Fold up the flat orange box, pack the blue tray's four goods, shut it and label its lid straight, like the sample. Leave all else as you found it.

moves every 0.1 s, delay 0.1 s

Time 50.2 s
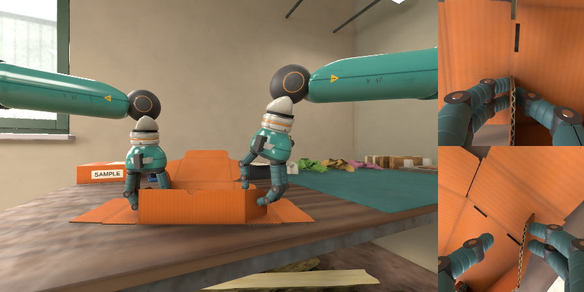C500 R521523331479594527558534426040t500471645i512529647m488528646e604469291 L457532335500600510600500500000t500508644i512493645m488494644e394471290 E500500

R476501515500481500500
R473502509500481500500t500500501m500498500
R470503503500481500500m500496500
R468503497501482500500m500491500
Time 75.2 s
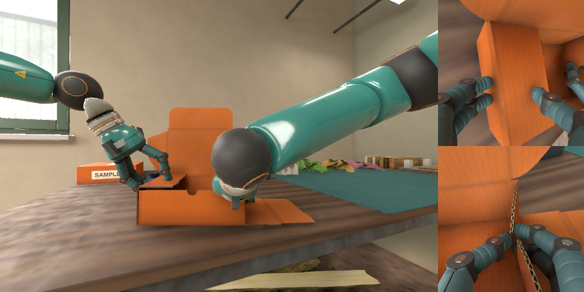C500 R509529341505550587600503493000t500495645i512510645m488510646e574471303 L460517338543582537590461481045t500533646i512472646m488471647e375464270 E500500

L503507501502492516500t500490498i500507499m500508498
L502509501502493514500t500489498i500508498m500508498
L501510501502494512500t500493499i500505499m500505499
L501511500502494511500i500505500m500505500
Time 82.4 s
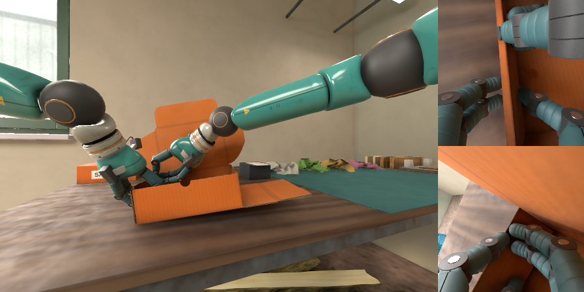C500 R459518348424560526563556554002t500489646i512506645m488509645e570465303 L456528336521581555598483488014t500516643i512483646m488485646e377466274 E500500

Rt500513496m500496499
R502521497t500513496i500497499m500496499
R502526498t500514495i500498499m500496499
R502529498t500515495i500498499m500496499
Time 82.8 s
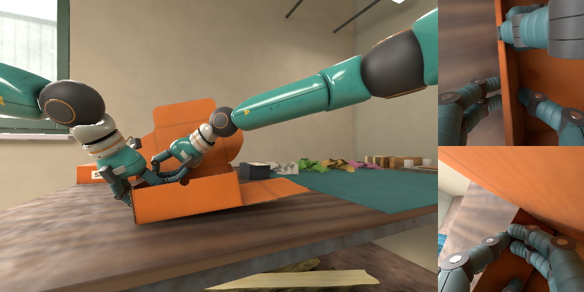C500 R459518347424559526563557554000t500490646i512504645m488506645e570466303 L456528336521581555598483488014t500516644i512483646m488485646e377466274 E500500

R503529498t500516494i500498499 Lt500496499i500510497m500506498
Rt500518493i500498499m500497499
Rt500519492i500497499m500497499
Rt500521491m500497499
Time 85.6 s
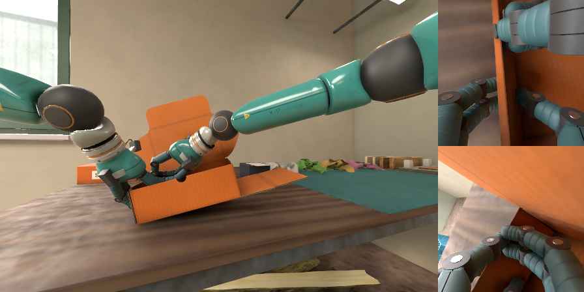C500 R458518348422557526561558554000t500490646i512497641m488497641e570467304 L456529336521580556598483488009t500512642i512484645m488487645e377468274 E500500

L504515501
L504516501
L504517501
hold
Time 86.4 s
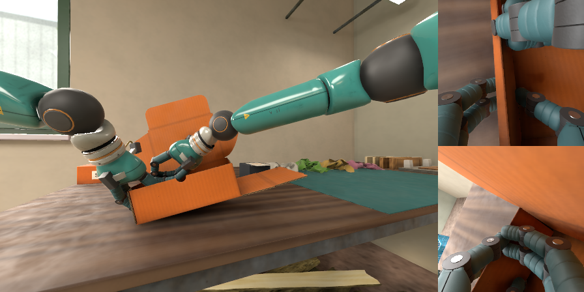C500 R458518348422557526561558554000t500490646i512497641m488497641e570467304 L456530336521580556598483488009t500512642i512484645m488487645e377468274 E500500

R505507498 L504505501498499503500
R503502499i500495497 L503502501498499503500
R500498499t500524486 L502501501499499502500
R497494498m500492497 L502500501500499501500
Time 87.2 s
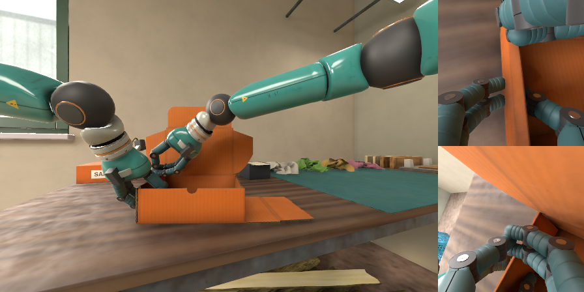C500 R458512345426562525564555553000t500498645i512501643m488501643e569462303 L457529336515582555599488491010t500514644i512487645m488487646e380468277 E500500

R500496500t500513492i500495499m500495498 Lt500489495i500507498m500508497
Rt500514491i500495498m500494498 Lt500487494i500508497m500510496
R500501500t500515491i500494498 Lt500486494i500509497
Rt500513492i500496498m500495498 Lt500485494i500510497m500511496
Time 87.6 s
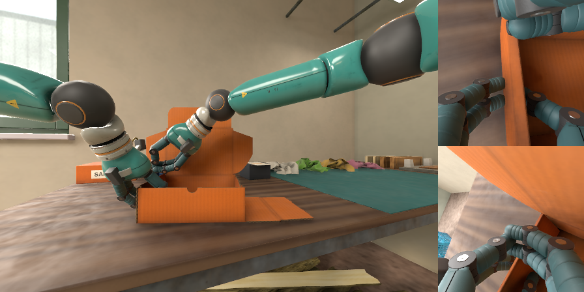C500 R458510345426563525564555553000t500498645i512501643m488501643e569460303 L457529336515582555599488491010t500514644i512487646m488487646e380468277 E500500

Rt500506496i500501501m500501501
Rt500500499i500506503m500506503
R500501499t500500499i500506503 L500501499
R500501498 L500501498
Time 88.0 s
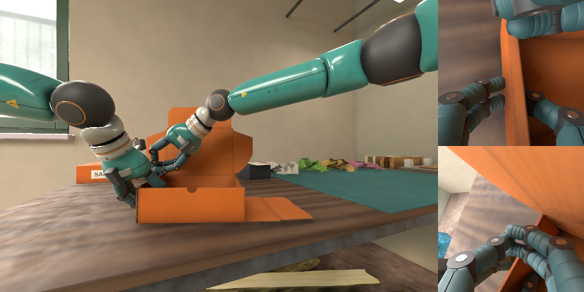C500 R458510345426563525564555553000t500496645i512503643m488503644e569460303 L457529336515582555599488491009t500513644i512487646m488487646e380468277 E500500

Ri500504502 L500501498
hold
hold
R497502501500498500500t500503499i500499500m500499500
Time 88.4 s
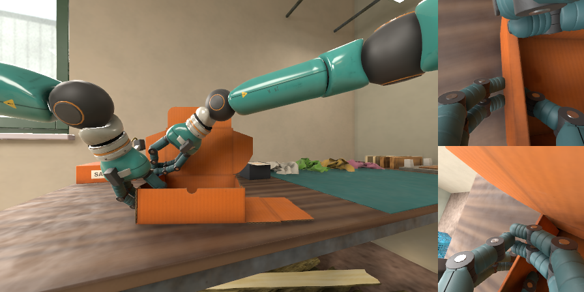C500 R458510345426563525564555553000t500496644i512507646m488507646e569460303 L457529335515582555599488491009t500513644i512487646m488487646e380468276 E500500

R493504501500496500500t500511494i500492496m500492496 L500501499
R495505500t500519489i500486493m500486493 L500502500
R499506501t500513493i500490496m500490496e499502500 L500502500
R501507501t500505498i500496499m500496499e500502500
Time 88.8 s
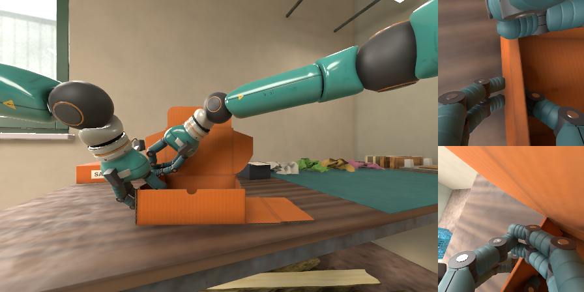C500 R456512345425563522562555556000t500500643i512505645m488505645e568463303 L457529335515582555599488491009t500513644i512487646m488488646e380468276 E500500

R502509501t500498501i500502501m500502501e501503500 L500502500
R503511502t500497501 L500503500
R503515502i500502500m500503501
R504518502i500501500 L500503500
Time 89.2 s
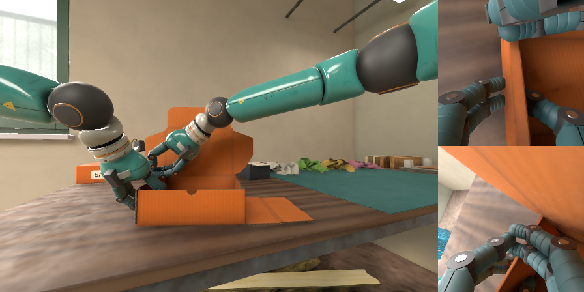C500 R457514346425562523562555556000t500496645i512507646m488502644e568464303 L457529335515582556599488491008t500513644i512487646m488488646e380468277 E500500

R504521501t500501499 L500504500
R504520500m500509504
R503519499m500512505 Lt500486492i500510496
Rt500503499
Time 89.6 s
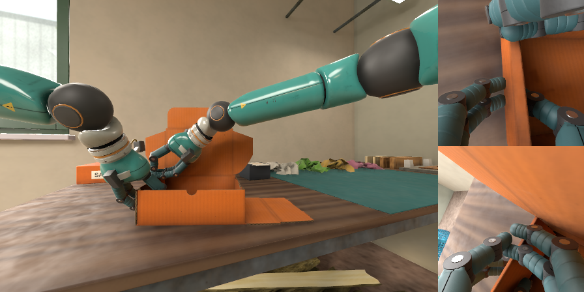C500 R457515347424561523562555556000t500493645i512507646m488496641e569465304 L457530335515582556599488491007t500512644i512487646m488488646e380469277 E500500

Ri500499500
Rt500503499
Rt500502499m500514506
R503523498
R503527499
R503527498m500516506
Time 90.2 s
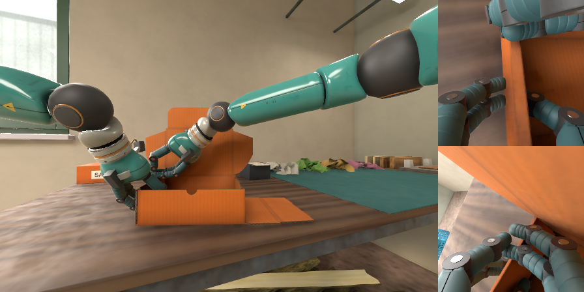C500 R457515347424561523561555556000t500492645i512506646m488494639e569466304 L457530335514582556599489491007t500512643i512488646m488488645e380469277 E500500

R503526497
Rt500503499
Rm500519509
Rm500520509
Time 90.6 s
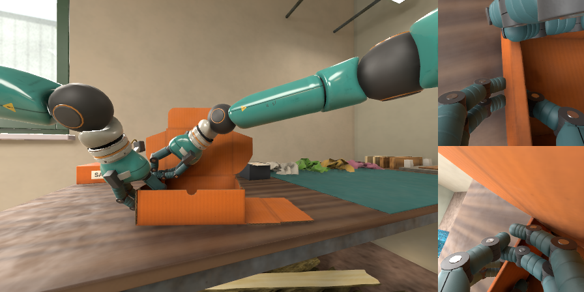C500 R458516348424560524561556556000t500491645i512506645m488491637e569466304 L457530335514582556599489491007t500512643i512488646m488488645e380469277 E500500

R502528496t500503499
R502530496t500502499
R502530496m500521510
hold
Rm500522511
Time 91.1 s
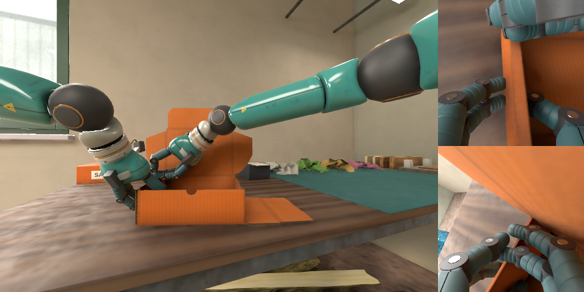C500 R458517348424560524561556556000t500490645i512504645m488490634e569467304 L457530335514582556599489491007t500512643i512488646m488488645e380469277 E500500

R502529495m500523511
Rt500502500
R502530495
R502531495
Li500509497m500509497
hold
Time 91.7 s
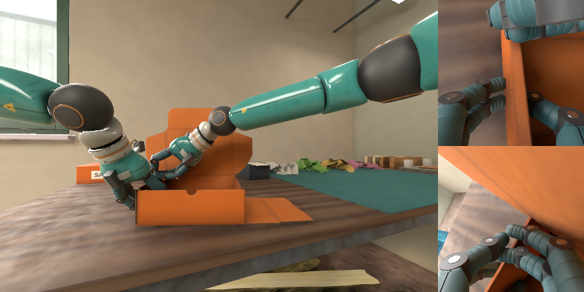C500 R458517348423560524561556556000t500489645i512503644m488489633e569467304 L457530335514582556599489491007t500512643i512488646m488488645e380469277 E500500

hold
R501531495m500524512
R501532495
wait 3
L501505500499498502500
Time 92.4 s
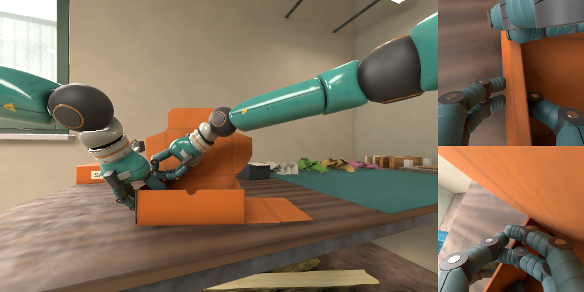C500 R458517348423560524561556556000t500489646i512501643m488489632e569468304 L457530335514582556599489491007t500512643i512488646m488488645e380469277 E500500

L501507500499495504500
L501509500499494505500
L500510500498494505500
L500509500498496503500
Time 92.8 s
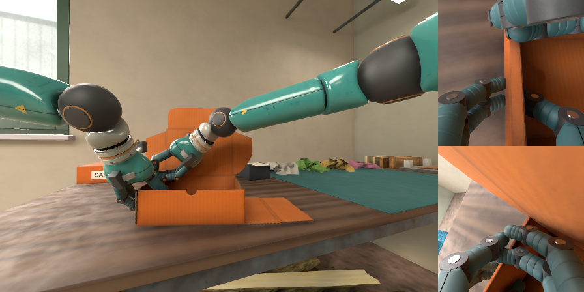C500 R458517349423560524561556556000t500489646i512501643m488489632e569468304 L457530335507582557600494497005t500511642i512488646m488488645e383470280 E500500

hold
hold
Rm500524513 L499510500
L499512500
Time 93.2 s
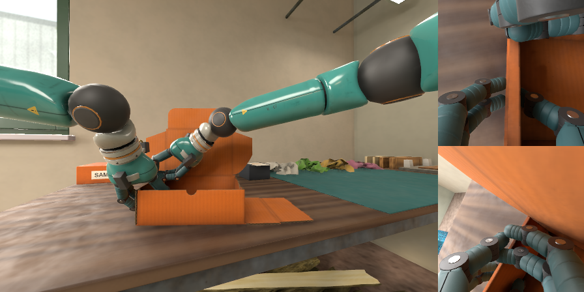C500 R458517349423560524561556556000t500489646i512501643m488489632e569468304 L457530335502582557600497501005t500510642i512488645m488488645e385471282 E500500

L499514500
L498515500
Rt500502500 Lt500492498i500511496m500511496
L498514500
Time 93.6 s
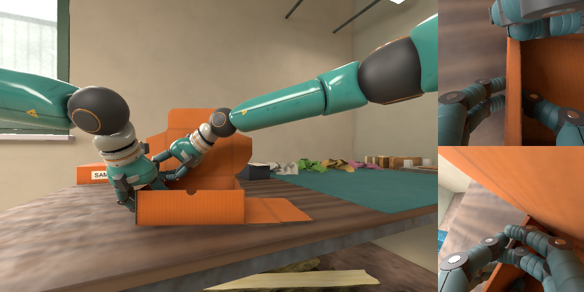C500 R458518348424560524561556556000t500490645i512501643m488489632e569468304 L457531336502582557600497501004t500510641i512488645m488488645e385471282 E500500

Rt500502500
hold
R500526495 Lt500488495i500512496m500512496
R499517495 L499510500498502498500t500485493i500514494m500514494
R498506494m500523512 L499508500498504495500m500515494
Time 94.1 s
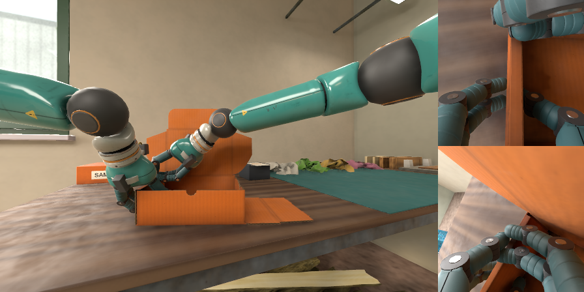C500 R458518348423560524561556556000t500490646i512501643m488490632e569468304 L456531336502582557600497501004t500511642i512489645m488489645e384471282 E500500

R496497494 L499506500498504494500i500514494
R496491494 L499504499498504495500t500484492
R501486496 L500503499499502497500
R508485499 L500503499e498497498
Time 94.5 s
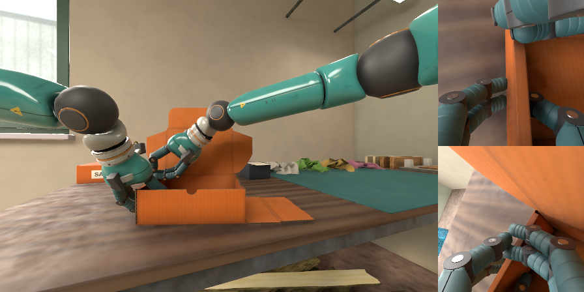C500 R458516346425563522562555555000t500493645i512506645m488498637e568465303 L457531335510582556599491496004t500511643i512490645m488490645e381470278 E500500

R515487500t500509496i500495498m500497499 L500502499
R520489500t500513493i500492496m500490497 Lt500487494i500510496m500511496
R521493499499501499500t500504497i500500498m500497499 Lt500496498i500504499m500504499
R522497497497503498500t500484503i500514502m500514503e517489495 Lt500501500i500499500m500499500
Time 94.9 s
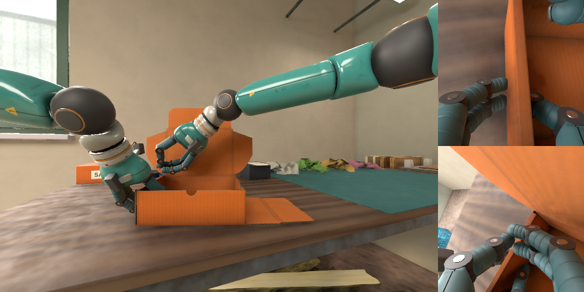C500 R463509345425563523563555556000t500497643i512504645m488507642e574462302 L456531335512582556599489495004t500511643i512490645m488490645e381469277 E500500

R531500495494506496500t500474503i500518502m500522503e522484492 L500502500t500502500i500498500m500498500
R542499494492509494500t500474503i500521502m500521503 L500501500t500503500i500497500m500497500
R548498493492510493500t500485501 L500495499499501499500t500504500i500496500m500496500
R549499493491510493500t500494500m500505501 L500486497t500507501i500493501m500492501
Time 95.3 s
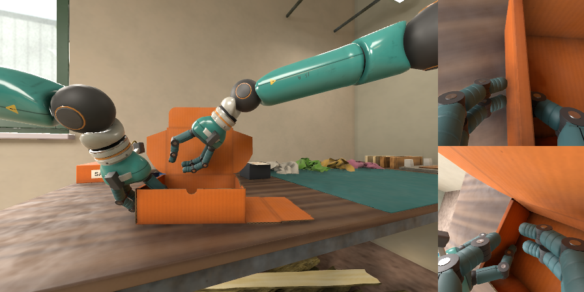C500 R477507343431568524570555546030t500475646i512520646m488524645e584454298 L456531335512582556599489495009t500514643i512487645m488488645e381469277 E500500

R549499493491510493500 L499473495499501498500t500505502m500493501
R549500492491509493500 L498464494499502497500t500504502i500495501
R548500493491509493500t500501499m500499500e525488482 L498460494499502497500t500502501m500497501e493475487
R548502494491508493500 L498461494498502498500
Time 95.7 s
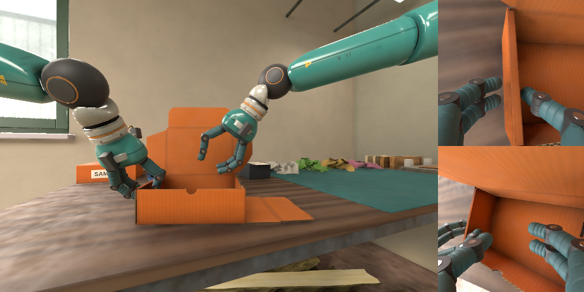C500 R499507340442578524581552527042t500469646i512528646m488529646e598449291 L456520333516582554599485493022t500520645i512481646m488481646e378463274 E500500

R548508496491505494500t500501500 L498469495t500501500
R547516496490503495500 L500481497499501499500t500496500i500503500m500504500
R546518498490502496500 L506492501497500499500i500504500m500505500
R546519498490501496500 L514499505496500499500t500496500m500505500
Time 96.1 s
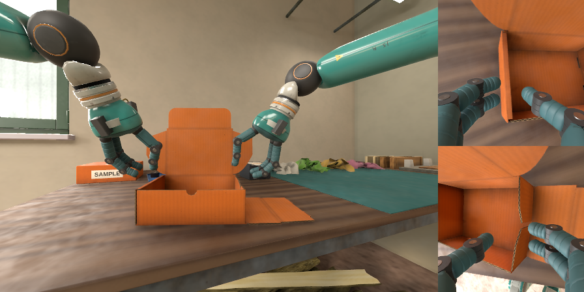C500 R517510338450585519587548514041t500470646i512528646m488529646e608449284 L456507331519583553598483491025t500521645i512480646m488479647e376456270 E500500

R546520498490500497500e514506489 L526502509493501498500t500496500i500504500m500505500
R545521499490500497500 L535503512490501498500t500496500i500504500m500505500
R540521499491500497500 L536509512488501499500t500496500i500504500m500505500
R532522499493500497500 L532516511487500500500t500496500i500504500m500505500
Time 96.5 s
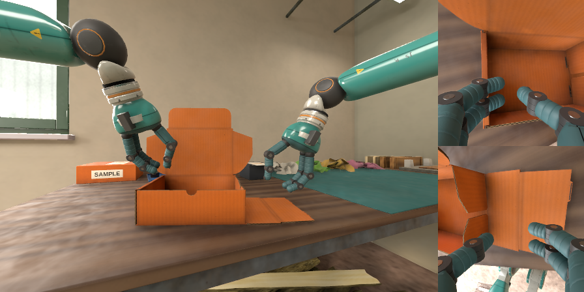C500 R540519336455589505589545505041t500471646i512528646m488529646e615453279 L466507334522587543598479492012t500515645i512485646m488486647e385458280 E500500

R517520499496500498500 L524523509485500500500t500496500i500504500m500505500
R504517499 L516530506484500501500t500496500i500504500m500505500
R499510500 L510534503487499501500t500496500i500504500m500505500
L507533502490499501500t500496500i500504500m500504500e515512510
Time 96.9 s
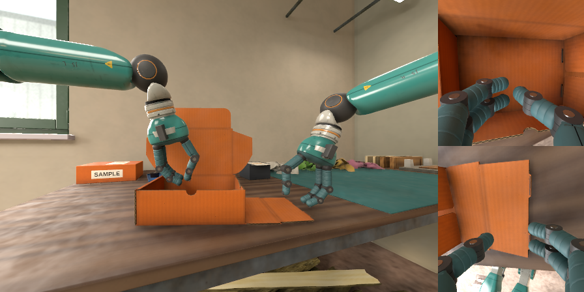C500 R548527336457590499590543502041t500471646i512528646m488529646e616456278 L477516337522595523598478497003t500511645i512490646m488492647e398463291 E500500

L504530501t500496500i500504500e509512506
L501527501499500500500t500501500i500499500e504513503
L500522499t500495498i500504499m500506498
L500515500t500487494i500510496m500511495
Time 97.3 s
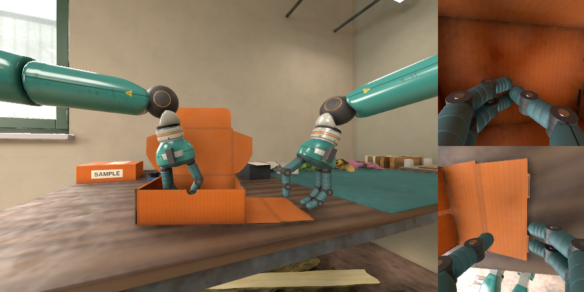C500 R548528336458591499591542502041t500471646i512528646m488529646e616457278 L479530337520597514598479500000t500507645i512493646m488495647e402469294 E500500

L500512500t500479488i500516492m500515492
L501514499t500486492i500510495m500509496
L501513499t500487493i500507496
Lt500482490i500512494m500512495
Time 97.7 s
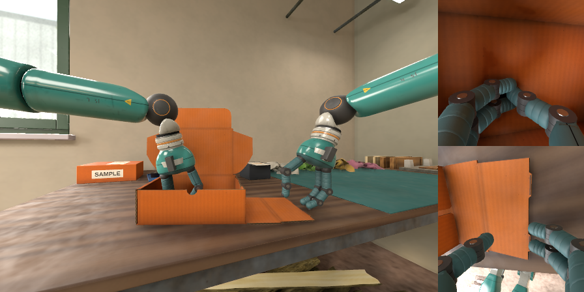C500 R548528336458591499591542503041t500471646i512528646m488529646e616457278 L479532338521597515598478499000t500503643i512498644m488501643e402471294 E500500

hold
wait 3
R500499502
hold
R500500502
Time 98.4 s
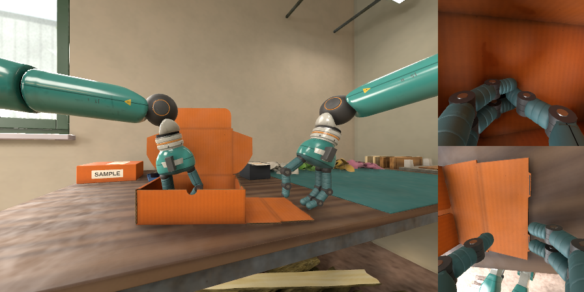C500 R548528336458591499591542502041t500471646i512528646m488529646e616457279 L479532338522596515598478499000t500503643i512498644m488501643e401471294 E500500

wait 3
L500514499
L500515499
L499516499
L499517499
hold
hold
R500502502
R500504502
